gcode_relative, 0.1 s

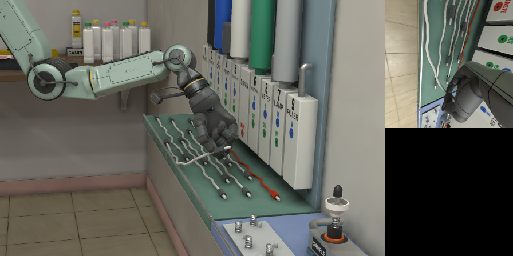R 623 -380 95, -16 -86 -49, 77 20 -61, 0, tips 23 41 129, 26 60 131, 8 54 76, -13 52 68. Camera 163 -1747 552, 27 93 -26, 96 -28 2

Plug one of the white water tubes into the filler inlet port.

G91 G1 X5.5 Y-10.3 Z7.5 A-3.0 B4.0 C2.8 S0.0
